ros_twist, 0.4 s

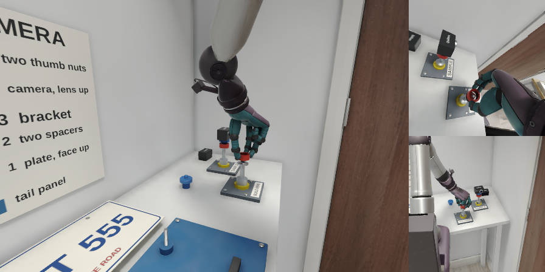R 432 -179 106, 0 0 -100, -27 -96 0, 27, tips 15 24 124, 24 67 125, 6 66 125, -10 43 56, -22 42 51. Base. Camera 241 272 259, 56 -80 -22, -82 -58 1

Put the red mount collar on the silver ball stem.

twist: {linear: {x: -0.001, y: -0.001, z: -0.025}, angular: {x: 0.00, y: 0.00, z: 0.00}}
gripper: {position: 0.012}
thumb: {thumb_x: 0.000, thumb_y: 0.000, thumb_z: 0.000}
index: {index_x: 0.000, index_y: 0.000, index_z: 0.000}
middle: {middle_x: 0.000, middle_y: 0.000, middle_z: 0.000}
ring: {ring_x: 0.000, ring_y: 0.000, ring_z: 0.000}
little: {little_x: 0.000, little_y: 0.000, little_z: 0.000}
cmd_vel: {linear: {x: 0.000, y: 0.000}, angular: {z: 0.000}}
